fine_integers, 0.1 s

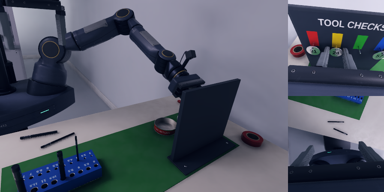R 377 -8 1133, 0 0 -100, 0 -100 0, 110. L 733 277 978, 87 -31 -37, -34 -94 -1, 31. Camera 840 -217 1211, -51 75 -42, 81 59 7
37745,-780,113328,31402,-1,0,11000,73263,27746,97771,24218,-4298,16384,3084

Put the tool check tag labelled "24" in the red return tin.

37743,-776,113328,31412,-2,16,11000,72977,27875,97842,24214,-4305,16398,0
